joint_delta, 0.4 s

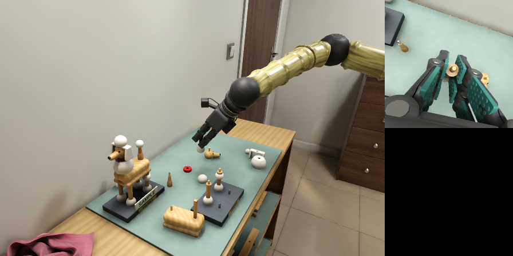R joints 102 6 77 88 66 71 82, 834 236 151, 58 7 -81, 12 -99 0, 13. Torso joints 576. Camera 385 875 549, 55 -72 -42, -79 -61 2

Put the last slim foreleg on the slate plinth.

R523452521536516551566487
